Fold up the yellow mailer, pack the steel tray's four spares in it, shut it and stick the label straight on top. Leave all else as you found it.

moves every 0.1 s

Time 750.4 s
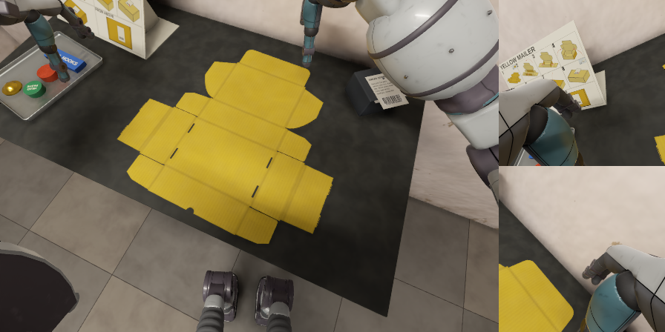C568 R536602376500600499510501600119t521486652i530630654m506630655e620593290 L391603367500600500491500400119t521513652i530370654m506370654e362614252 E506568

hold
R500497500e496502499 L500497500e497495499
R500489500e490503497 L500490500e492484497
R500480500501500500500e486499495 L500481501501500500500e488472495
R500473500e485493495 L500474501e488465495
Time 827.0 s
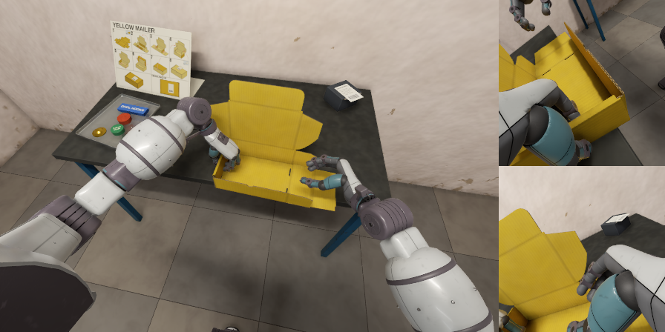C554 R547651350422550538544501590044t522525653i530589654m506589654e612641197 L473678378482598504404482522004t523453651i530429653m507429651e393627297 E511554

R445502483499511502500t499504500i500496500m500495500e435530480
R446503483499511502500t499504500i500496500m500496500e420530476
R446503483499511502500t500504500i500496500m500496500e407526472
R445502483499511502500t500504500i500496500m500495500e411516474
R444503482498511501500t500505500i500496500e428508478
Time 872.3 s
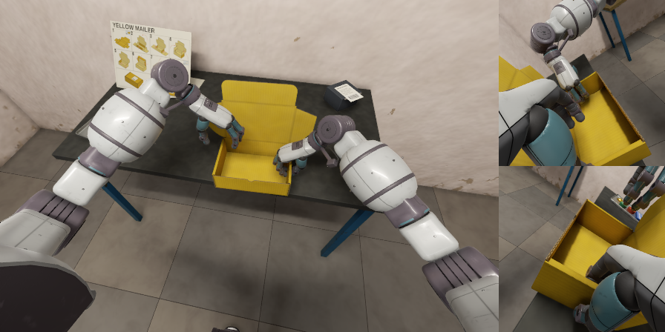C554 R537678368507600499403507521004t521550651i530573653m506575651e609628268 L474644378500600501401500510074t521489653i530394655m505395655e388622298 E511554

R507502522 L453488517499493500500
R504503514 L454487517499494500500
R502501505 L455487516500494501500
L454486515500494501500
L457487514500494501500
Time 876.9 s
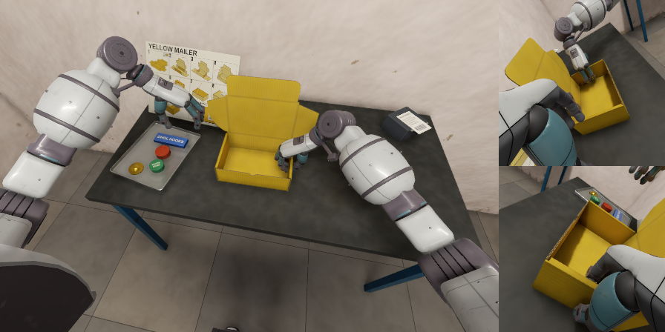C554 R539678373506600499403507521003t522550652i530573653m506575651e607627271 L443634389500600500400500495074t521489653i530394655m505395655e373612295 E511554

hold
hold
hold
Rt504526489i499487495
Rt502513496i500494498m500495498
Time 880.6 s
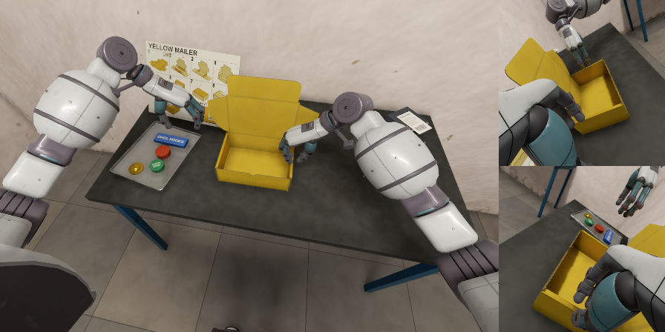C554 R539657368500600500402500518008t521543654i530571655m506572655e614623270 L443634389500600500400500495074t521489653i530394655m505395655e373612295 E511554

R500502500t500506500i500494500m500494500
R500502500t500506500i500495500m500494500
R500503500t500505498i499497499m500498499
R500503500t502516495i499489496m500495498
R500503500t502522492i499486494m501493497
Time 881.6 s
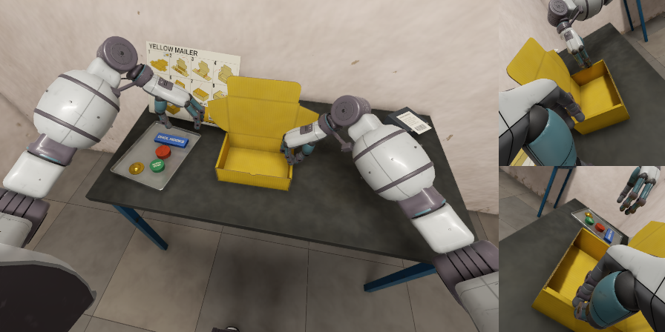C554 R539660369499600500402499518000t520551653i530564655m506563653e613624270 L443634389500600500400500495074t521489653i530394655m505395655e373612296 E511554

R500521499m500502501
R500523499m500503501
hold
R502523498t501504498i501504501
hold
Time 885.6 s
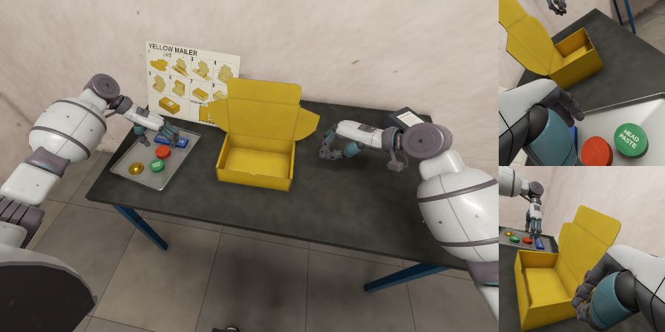C554 R560639359463592511443469576000t519553652i531563654m505565654e627630232 L412667396500600500400500500081t521493653i530391655m505391655e371614291 E511554

R513495504503517508500t501500500m500501501
R512495509505517508500
R511497513506517508500
R509497516506516508500m500499500
R507496518506516507500m501499500
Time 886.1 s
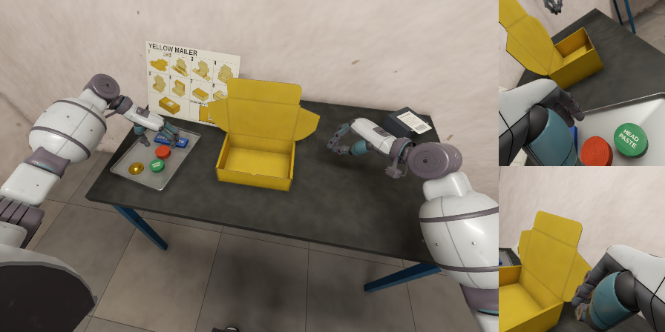C554 R566636365456584531474455586000t519552652i531565655m505566655e620637222 L412667396500600500400500500081t521493653i530391655m505391655e371614291 E511554

R507497518506517507500
R507497519506517507500t502501500
R506497521506517507500i500499499m500499499
R506497528506516506500t502502500
R504499536506515505500e448521522
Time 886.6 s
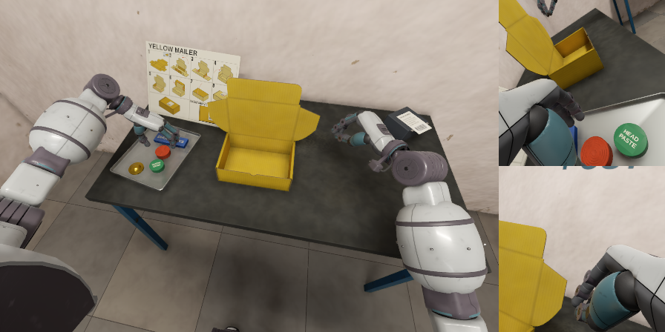C554 R570633378457574552506445583000t519552652i532565655m505565654e601648222 L412667396500600500400500500081t521493653i530391655m505391655e371614291 E511554

R500500543504510503500i499499500m500499500e460513533
R497502546e477503541
R496502547500501500500
R494502546i500498499
R487502539499500500500 L500500499
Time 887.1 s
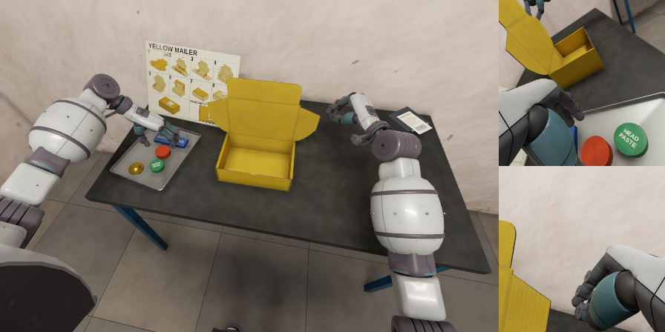C554 R569632401459571558515443581000t519552652i531565655m505565655e590649242 L412667396500600500400500500081t521493653i530391655m505391655e371614291 E511554

R481501530498500500500
R484501517
hold
hold
hold
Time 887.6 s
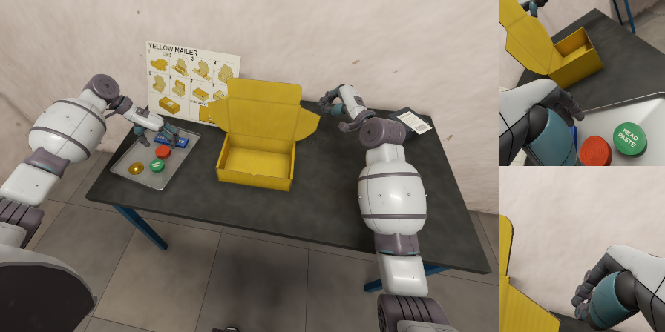C554 R564633409459572556515445582000t519552652i531565655m505565655e586648250 L412667396500600500400500500081t521493653i530391655m505391655e372614291 E511554

R500500500
hold
R499501501 L499501501
R499501501 L500500501
hold
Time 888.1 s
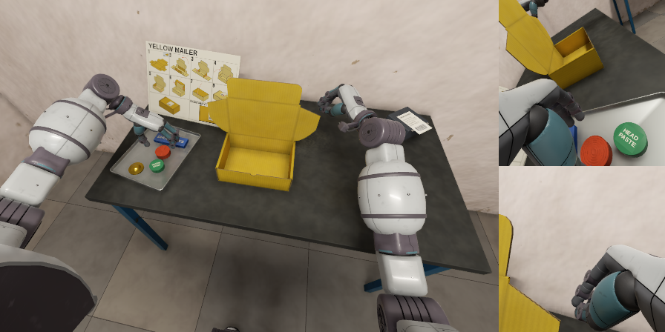C554 R564633409459572556515444582000t519552652i531565655m505565655e585648250 L412667396500600500400500500081t521493653i530391655m505391655e372614291 E511554

hold
hold
hold
L498512498
L497522496
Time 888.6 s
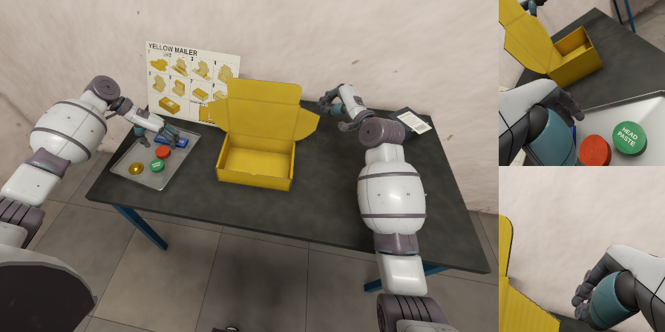C554 R564633409459572556515444582000t519552652i531565655m505565655e585648250 L411670395500600500400500501081t521493653i530391655m505391655e372614291 E511554

L498526496
L499521499
L500519500
L501517500
L500510500
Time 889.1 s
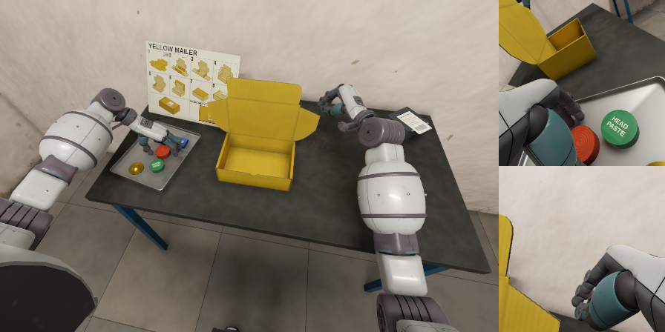C554 R564633409459572557515444582000t519552652i531565655m505565655e585648251 L411679395500600500400500500081t522493653i530391655m506392654e374617291 E511554

L500507500m500499500
R499502501499500500500
hold
hold
L499503500t499497501i499501500m500501501
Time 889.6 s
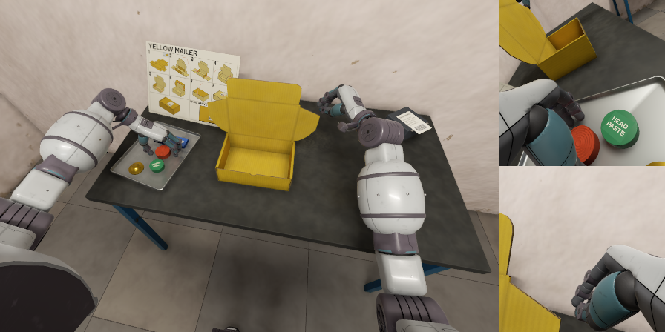C554 R564633409459572556515445582000t519552652i531565655m505565655e585648251 L411679395500600500400500500082t522493653i530391655m506391654e374617291 E511554

L499499500t499494500i499505500m500505500
Li500505500
Lt500496500i500505500m500505500
L500499500t500495500i500505500m500505500
Lt500495500i500505500m500505500
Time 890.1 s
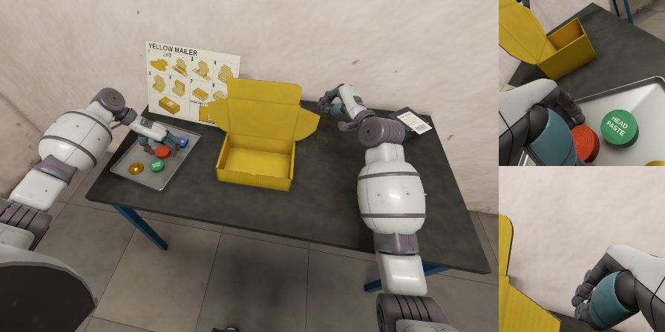C554 R564633409459572556515445582000t519552652i531565655m505565655e585648250 L411679395500600500400500501068t521487653i530399655m506398654e374617290 E511554

Li500505500m500505500
Lt500496500i500505500m500505500
Lt500496500i500505500m500505500
Lt500496500i500505500m500505500
Lt500496500i500505500m500505500
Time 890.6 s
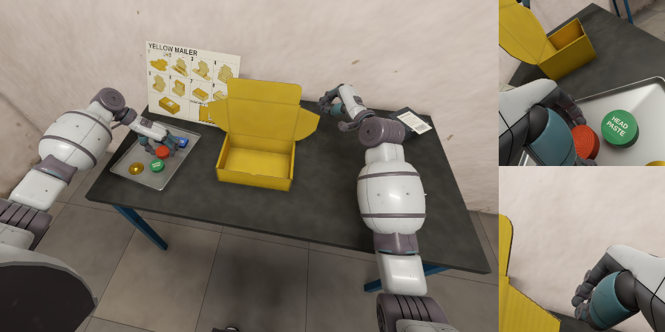C554 R564633409459572556515445582000t519552652i531565655m505565655e585648250 L411678395500600500400500501055t521481653i530406655m506406654e374617290 E511554

Lt500496500i500505500m500505500
Lt500501500i500505500m500501500
Lt500496500i500502500
Lt500491499i500504499m500501499
Lt501486498i500506498m500503499
hold
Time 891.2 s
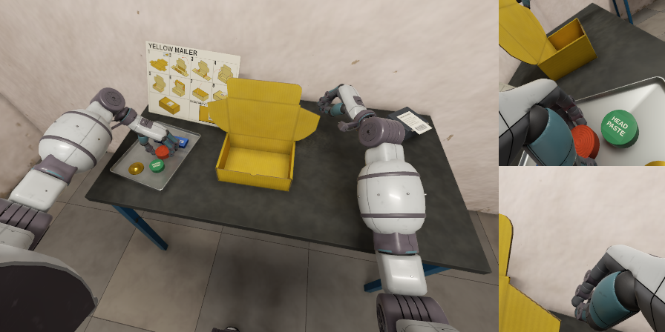C554 R564633409459572556515445582000t519552652i531565655m505565655e585648250 L411679395500600500400500501051t521479653i530408654m506407654e374617290 E511554

Lt501488499i500508499m500505500
L500497500i500509499m500505499
L500494500
L500489500
L500487500
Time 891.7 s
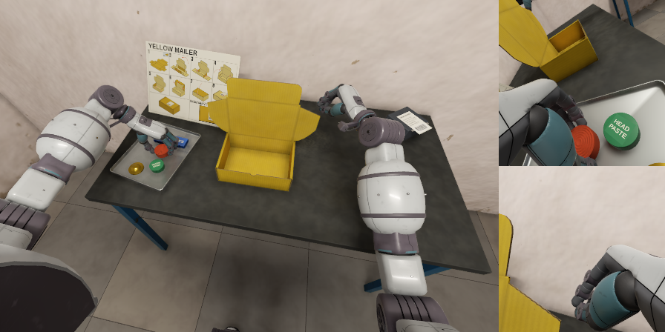C554 R564633409459572556515445582000t519552652i531565655m505565655e585648250 L411675395500600500400500501050t521480653i530409655m505408654e373616290 E511554

L500490500
hold
hold
R500500500t502502500
L500497500
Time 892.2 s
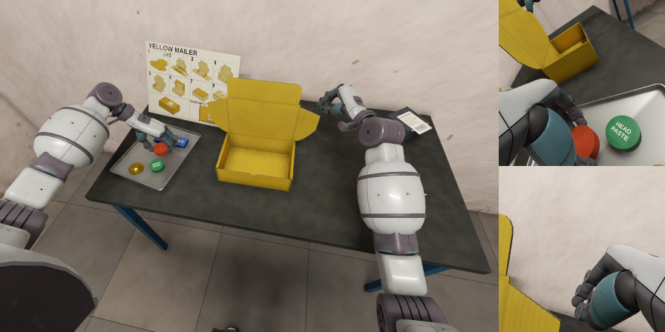C554 R564633409459572556515445582000t519552652i531565655m505565655e585648250 L411673395500600500400500501050t521480653i530409655m505408654e372615290 E511554

Rt501492502i501508502m500509501 L500480500
Rt501473502i502526502m499526502 L500461500
Rt501463501i502538501m500537500 L500450500
Rt501467499i498527499m501528499 L502451499500499500500
Ri497517498m501517498 L508453498499495500500
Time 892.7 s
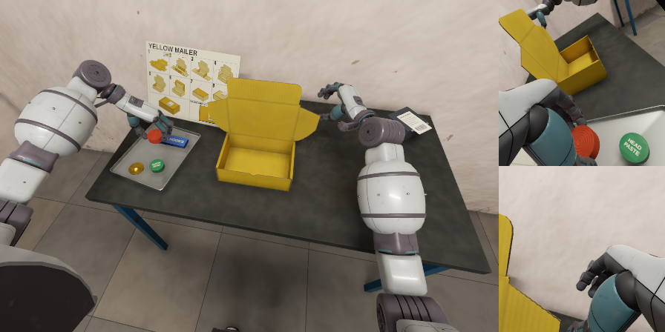C554 R564633409459572556515445582063t521516654i532600656m506600655e585648250 L412652395500600500400500499050t521480653i530409655m505408654e368610291 E511554

L515455498499490500500
L523466497500486499500
L528478496500483499500
L531489496500482499500
L531495496500482500500
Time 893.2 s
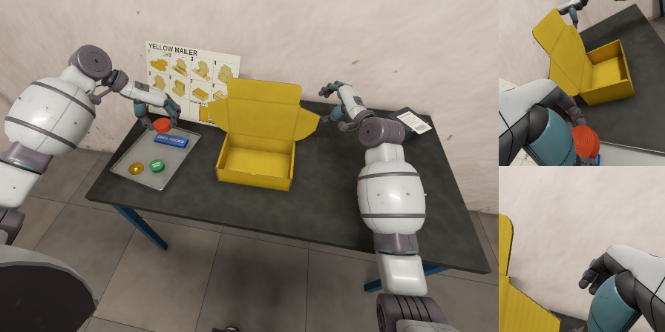C554 R564633409459572556515445582072t521511653i530604655m506605654e585648250 L425639393500600500404500471050t521480653i530409655m505408654e366610288 E511554

L532500496500482500500
L533502495500481499500
L534503495500481499500
L535504494500482499500
L537505494501482500500
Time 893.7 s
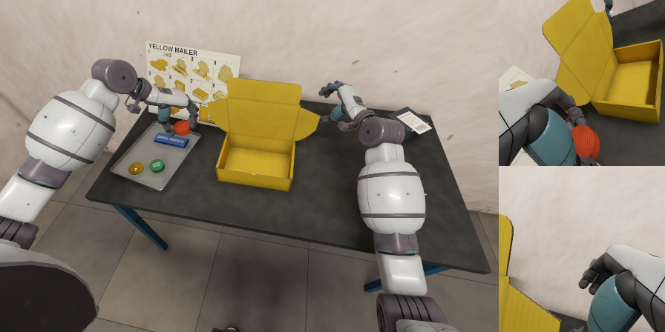C554 R564633409459572556515445582072t521511653i530604655m506605654e585648250 L443640391500600499420500441050t521480653i530409655m505408654e369617284 E511554

L538507493501482500500
L540507493500482500500e524523496
L542508492500482500500
L543509491500481500500
L543511491500481500500
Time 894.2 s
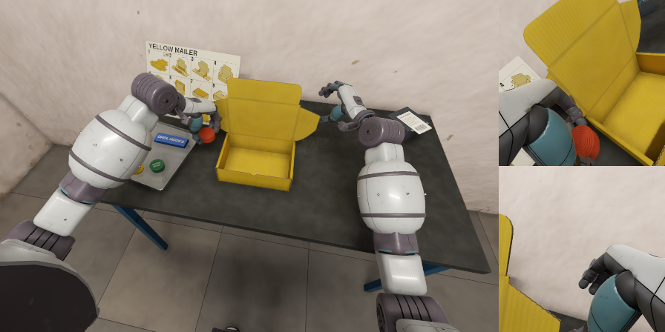C554 R564633409459572556515445582072t521511653i530604655m506605654e585648251 L465645387500600499444499417050t521480653i530409655m505408654e382629282 E511554

L544511491501482500500
L544513491501482500500
L541521493500484500500
L535530496500486500500
L522538500500491501500
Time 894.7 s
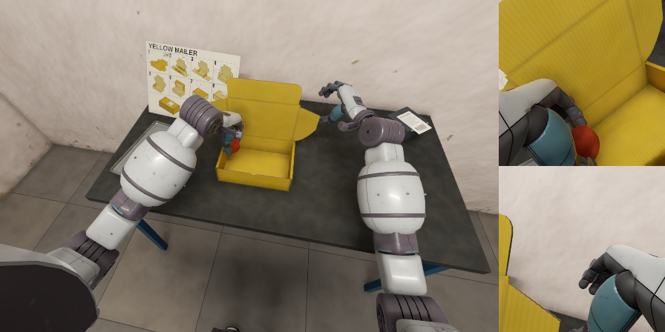C554 R564633409459572556515445582072t521511653i530604655m506605654e585648251 L485656384501600500471500404050t521480653i530409655m505408654e403641280 E511554

L510543503
L503544505
L501542505
L500536503
L500527501
